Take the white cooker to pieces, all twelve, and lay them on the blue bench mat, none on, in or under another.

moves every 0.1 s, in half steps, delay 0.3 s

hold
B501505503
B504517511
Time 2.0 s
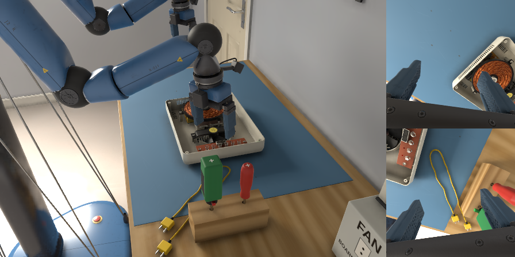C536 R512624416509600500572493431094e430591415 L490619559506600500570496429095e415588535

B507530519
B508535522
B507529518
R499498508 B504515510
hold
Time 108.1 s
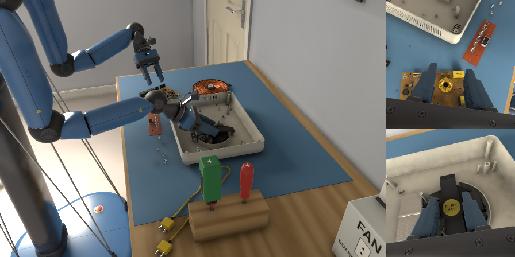C536 R516666475581557515519500402039e396629432 L459655545536572441414501448045e372629538

R500444500
R500448500
R500458500
R500476500
hold
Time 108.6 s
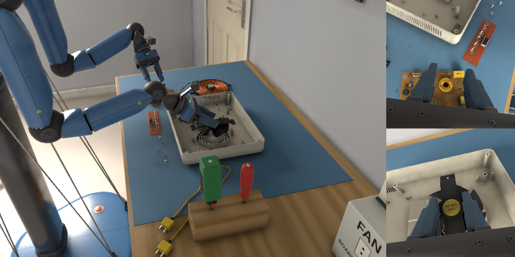C536 R516656475580557515519500402039e396629432 L459655545536572441414500448045e372629538

hold
R482500476500510500500 L500480500
R464498450500520500500 L500460500
R449498428500526500500 L500446500
R439498413500532500500 L499442498
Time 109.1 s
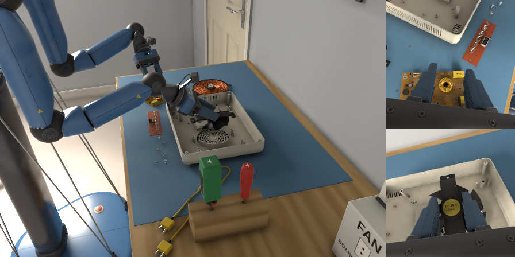C536 R516650475580557515519500402039e397629433 L459655545536572441414500448045e372629538

R434498407499536498500 L499448498
R432500405499536498500 L500462500
R434500407500536500500 L500480500
R434500407500536500500
R432502405500536500500
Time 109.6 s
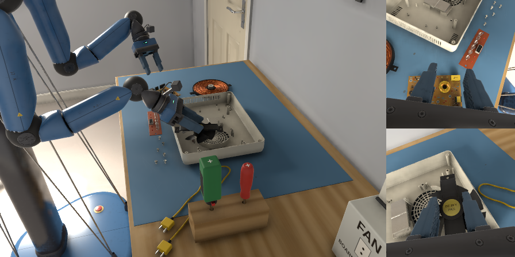C536 R502650455582557495493500400039e382628426 L459642545536572441414501448045e375629540

R432510408500534500500
R440530420498532501500
R454550437498526501500
R474562465
R490566488500504500500
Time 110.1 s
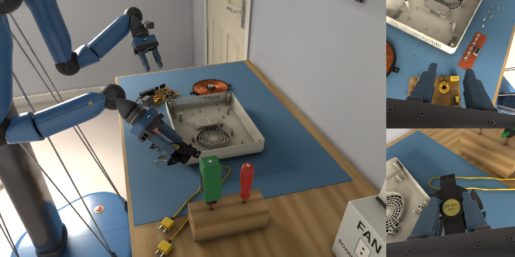C536 R484651430576557469462501408039e364623421 L459639545536572441414500448045e376628541

R499554498
R500536500500500500515
R500518500
hold
hold
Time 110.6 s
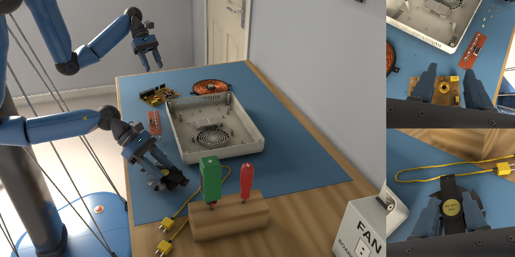C536 R478666421572557460451500413039e360621421 L459639545536572441414500448045e376628541

hold
hold
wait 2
R498472501
R501446504500500500503
R511432522500494500500
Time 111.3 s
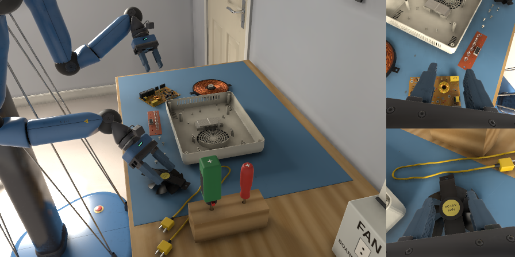C536 R478669421571557460451500413054e360621421 L459639545536572441414500448045e376628541

R523430543498486501500
R537454570500478503500
R548484590501472504500
R552498597501470504500
R550500599501470504500
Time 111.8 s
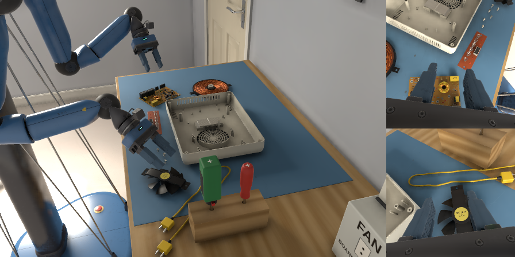C536 R480655426573557463455500410054e362622419 L459639545536572441414501448045e376628541

R550500599501470504500
R550502599501468504500
R549502600503468503500
R549500600503468503500
R549500600501468504500
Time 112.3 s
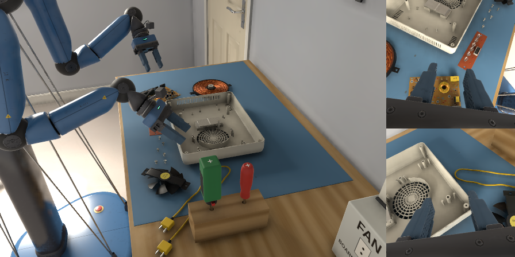C536 R493653452578561484481499402057e378627422 L459639545536572441414501448045e376628541

R549502597501470504500
R548506596503472503500
R542510589501474502500
R531520565501482502500
R519528539501492502500
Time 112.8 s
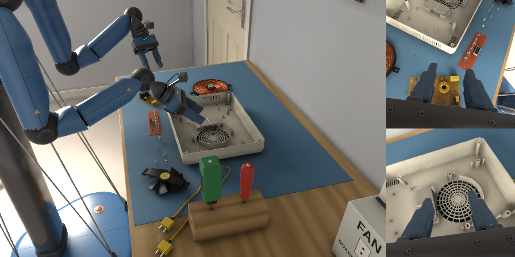C536 R506653480577564507510499401057e395629432 L459639545536572441414501448045e376628541

R510520518
hold
hold
hold
R497518497
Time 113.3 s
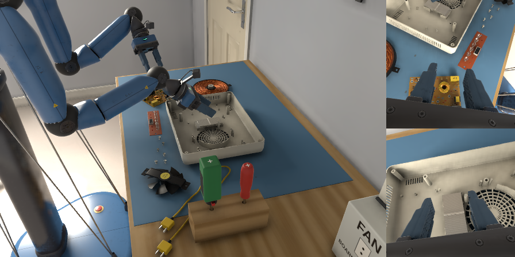C536 R514658495574565518523500403057e405628439 L459639545536572441414500448045e376628541

R496534495500502500500
R497540497
R497540500
R497534500
R499522498
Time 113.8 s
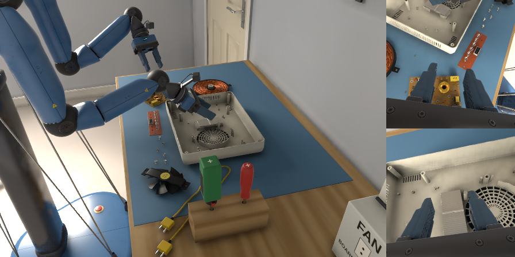C536 R513662495574565517523500403057e404628438 L459639545536572441414500448045e376628541

R500510500
R500504500 L500500500
R500500500
R500498500500500500460
R500498500500500500460
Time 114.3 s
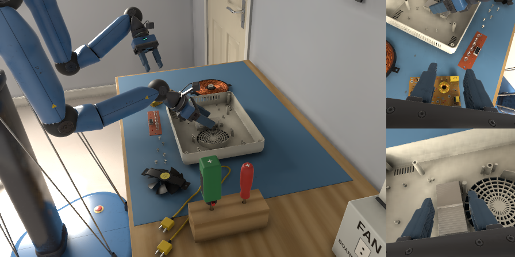C536 R513669495574565517522500403057e404628438 L459639545536572441414501448045e376628541

R500500500500500500460
R500500500500500500460
R499500498500500500490
R499500498500500500490
R500498497500500500490
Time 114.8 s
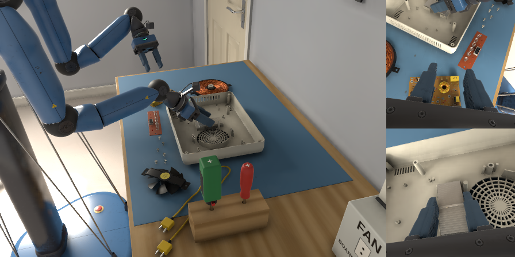C536 R513669495574565517523500403042e404628438 L459639545536572441414501448045e376628541

R502484499
R500468500
R500452500
R500446500
R500450500
R500460500
